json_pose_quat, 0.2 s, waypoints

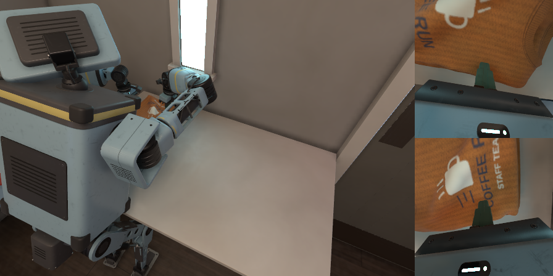R 562 -33 111, 2 18 -98, 99 -11 0, 0. L 475 145 111, -1 -10 -99, -99 11 0, 0. Base. Camera -310 -578 887, 68 23 -70, 37 -93 5
{"right": {"position": [0.562, -0.033, 0.111], "rotation": [0.063, -0.741, -0.665, -0.067], "gripper": 0.000}, "left": {"position": [0.475, 0.145, 0.111], "rotation": [0.038, 0.666, -0.744, 0.035], "gripper": 0.000}, "base": [0.000, 0.000, 0.000]}

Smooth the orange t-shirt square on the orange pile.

{"right": {"position": [0.564, -0.026, 0.105], "rotation": [0.058, -0.742, -0.665, -0.061]}, "left": {"position": [0.469, 0.140, 0.105], "rotation": [0.037, 0.665, -0.746, 0.030]}}
